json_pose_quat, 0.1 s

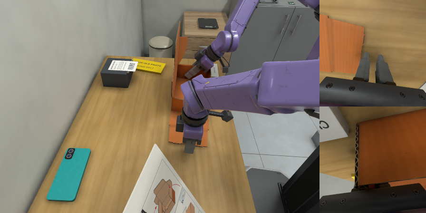R 511 -251 30, 63 0 -78, -2 100 -2, 13. L 485 143 34, 0 0 -100, -2 100 0, 18. Base. Camera 514 539 566, 12 -72 -69, -99 -16 0
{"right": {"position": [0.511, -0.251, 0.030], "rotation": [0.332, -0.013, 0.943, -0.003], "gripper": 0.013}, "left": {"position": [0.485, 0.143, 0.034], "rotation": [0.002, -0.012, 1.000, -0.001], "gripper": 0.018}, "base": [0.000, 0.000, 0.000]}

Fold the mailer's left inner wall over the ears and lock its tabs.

{"right": {"position": [0.512, -0.254, 0.023], "rotation": [0.342, -0.014, 0.939, -0.006], "gripper": 0.000}, "left": {"position": [0.488, 0.138, 0.015], "rotation": [0.001, -0.012, 1.000, 0.000]}}
